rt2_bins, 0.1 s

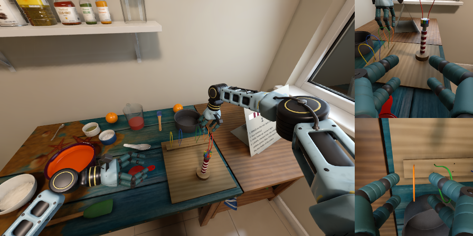R 603 -295 882, 0 8 -100, 0 100 8, 39, tips 19 -27 131, 19 28 131, -19 28 131, -19 -28 131. L 415 48 937, 15 -96 -26, -99 -15 0, 40, tips 18 28 131, 19 -28 131, -19 -28 131, -19 28 131. Base. Camera 137 -20 1389, 74 -17 -65, -22 -97 0

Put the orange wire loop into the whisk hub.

0 128 128 128 128 128 128 186 128 129 128 128 127 128 128 127 128 128 129 128 128 128 128 128 128 128 163 128 128 128 128 128 128 128 128 128 128 128 128 128 128 128
